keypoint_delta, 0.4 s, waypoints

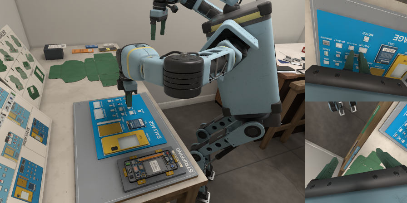R 41 247 986, 0 100 0, -42 0 -91, 110. L -80 464 670, 0 100 -1, 34 -1 -94, 14. Base. Camera 518, 3 56 83, 100 -5 0

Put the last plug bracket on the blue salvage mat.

R500500500 L488512550498500505502500495 B500500500
